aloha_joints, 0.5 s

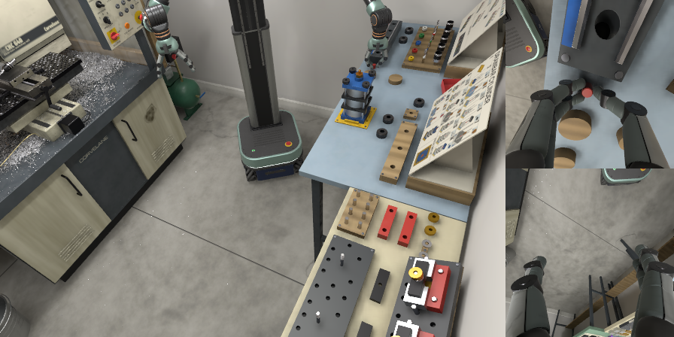R joints 7 40 118 45 -111 -70, 438 -361 1097, 12 2 -99, 0 100 2, 126, tips 0 -75 146, 12 74 147, -12 74 147. L joints -13 49 76 53 -67 -123, 327 561 859, 0 0 -100, 36 93 0, 10, tips 0 13 146, 12 -14 146, -12 -15 146. Torso joints 892. Base. Camera 1772 -61 1866, -67 -4 -74, 11 98 -15
[-0.234, 0.860, 1.320, 0.928, -1.177, -2.141, 0.08, 0.000, 0.013, 0.146, 0.012, -0.014, 0.146, -0.012, -0.015, 0.146, 0.122, 0.705, 2.059, 0.792, -1.933, -1.230, 1.00, 0.000, -0.075, 0.146, 0.012, 0.074, 0.147, -0.012, 0.074, 0.147, 0.892, 0.000, 0.000, 0.000]

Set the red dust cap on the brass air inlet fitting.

[-0.233, 0.860, 1.320, 0.928, -1.177, -2.141, 0.00, 0.000, 0.006, 0.144, 0.012, -0.009, 0.145, -0.012, -0.010, 0.146, 0.122, 0.705, 2.059, 0.792, -1.933, -1.230, 1.00, 0.000, -0.075, 0.146, 0.012, 0.074, 0.147, -0.012, 0.074, 0.147, 0.892, 0.000, 0.000, 0.000]
